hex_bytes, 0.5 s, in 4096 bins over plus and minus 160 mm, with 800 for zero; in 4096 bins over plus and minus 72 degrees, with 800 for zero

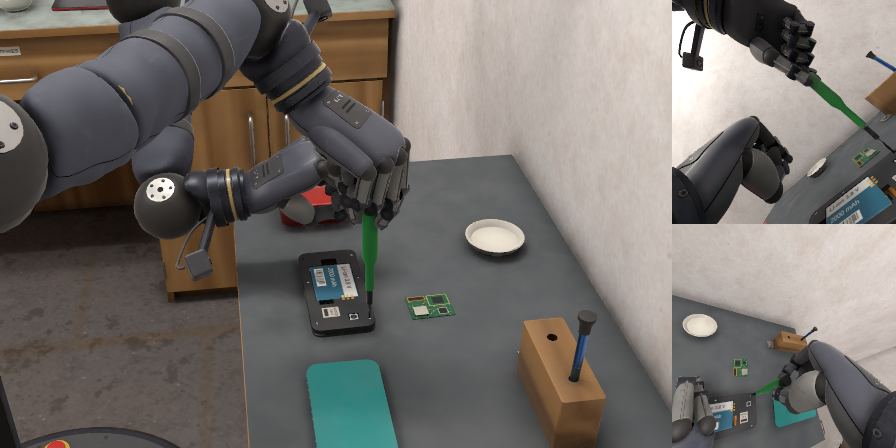R 30 466 714, 3 100 1, 92 -2 -40, 2, tips 17 34 124, 16 58 125, 6 45 63, -10 43 56, -22 42 50. L 33 528 831, 85 49 19, -51 86 6, 0, tips 21 -44 80, 18 -48 125, 6 -43 74, -10 -40 67, -22 -39 60. Base. Camera 1489, 0 56 83, 100 1 0

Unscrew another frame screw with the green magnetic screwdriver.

7F77EB834800800800FFF800800800800800800800800800800800800800800800800800800800800800FFF800800800800800800800800800800800800800800800800800800
